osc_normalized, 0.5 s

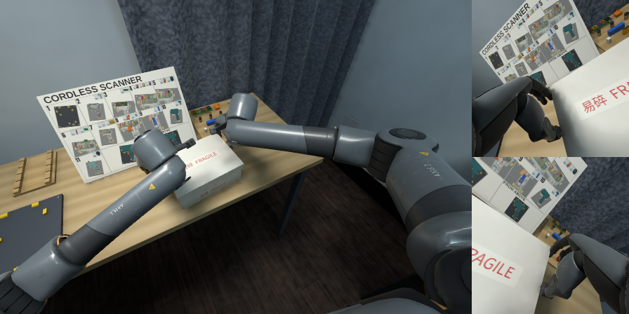R 679 -109 89, 2 -5 -100, 97 23 0, 36, tips 15 11 123, 27 83 125, 6 44 74, -13 40 66. L 574 120 94, 0 1 -100, -87 -49 0, 57, tips 14 -10 123, 27 -83 125, 6 -84 125, -13 -41 66. Base. Camera 126 -18 612, 66 -15 -74, -22 -97 0

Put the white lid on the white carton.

[-0.004, 0.007, -0.072, -0.008, -0.003, 0.004, 0.22, 0.000, 0.000, 0.000, 0.000, 0.000, 0.000, 0.000, 0.000, 0.000, 0.000, 0.000, 0.000, 0.002, 0.000, -0.069, 0.000, 0.000, 0.000, -0.23, 0.000, 0.000, 0.000, 0.000, 0.000, 0.000, 0.000, 0.000, 0.000, 0.000, 0.000, 0.000, 0.000, 0.000, 0.000]
